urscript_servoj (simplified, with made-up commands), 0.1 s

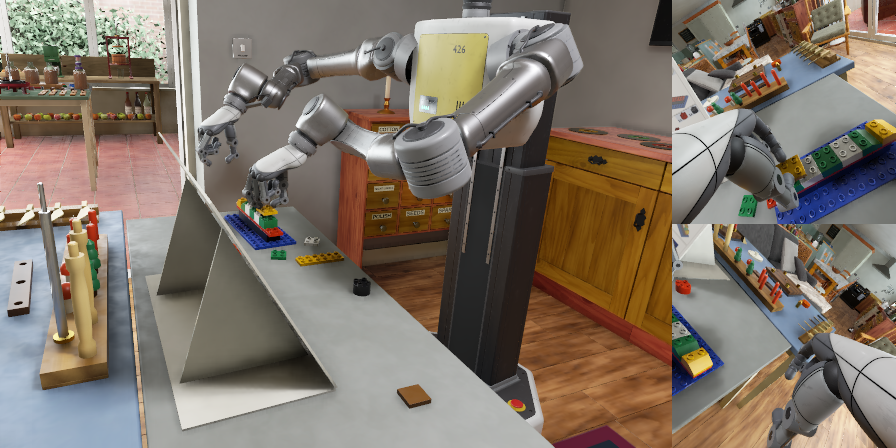R joints 23 82 -39 131 45 -56 52, 549 -380 114, 0 0 -100, 98 20 0, 27, tips 15 21 122, 17 80 124, 7 47 80, -11 43 71. L joints 63 25 -81 118 26 -89 104, 540 -100 76, -1 -15 -99, -100 6 0, 8, tips 17 -34 123, 18 -68 124, 6 -49 69, -11 -46 61. Torso joints 669. Base. Camera 985 863 414, -52 -79 -33, -85 53 5
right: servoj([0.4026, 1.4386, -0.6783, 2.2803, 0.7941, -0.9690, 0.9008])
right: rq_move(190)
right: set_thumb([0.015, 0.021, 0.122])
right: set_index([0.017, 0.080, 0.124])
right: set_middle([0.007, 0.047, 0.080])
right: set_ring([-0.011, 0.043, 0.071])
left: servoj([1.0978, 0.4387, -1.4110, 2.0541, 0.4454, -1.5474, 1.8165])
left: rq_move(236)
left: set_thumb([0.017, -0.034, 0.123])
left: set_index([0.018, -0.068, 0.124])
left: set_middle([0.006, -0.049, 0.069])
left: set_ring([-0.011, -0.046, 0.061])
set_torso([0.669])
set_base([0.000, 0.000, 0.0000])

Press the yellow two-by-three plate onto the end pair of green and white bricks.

right: rq_move(188)
right: set_thumb([0.015, 0.020, 0.122])
right: set_ring([-0.011, 0.043, 0.070])
left: servoj([1.0980, 0.4410, -1.4098, 2.0553, 0.4466, -1.5468, 1.8153])
left: rq_move(255)
left: set_thumb([0.017, -0.042, 0.121])
left: set_index([0.019, -0.060, 0.121])
left: set_middle([0.007, -0.049, 0.069])
set_base([0.000, 0.000, 0.0003])
